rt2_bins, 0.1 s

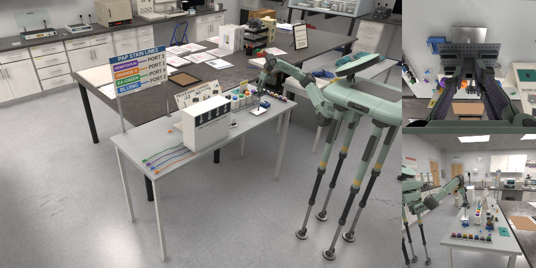R 736 131 1103, 24 2 -97, -9 100 0, 22. Base. Camera -598 1728 2023, 66 -50 -55, -61 -79 -1

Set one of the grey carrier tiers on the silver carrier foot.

0 128 128 126 128 128 127 255 128 128 128
